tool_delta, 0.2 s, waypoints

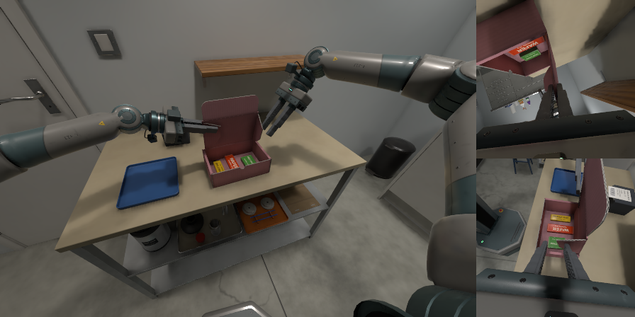R 109 313 537, -55 81 -19, -33 0 94, 40. L -91 301 527, 86 33 40, -32 -26 91, 9. Base. Camera 484, 0 65 76, 100 0 0

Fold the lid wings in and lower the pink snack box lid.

R488478517500500500500 L507466503489501532491 B500500500
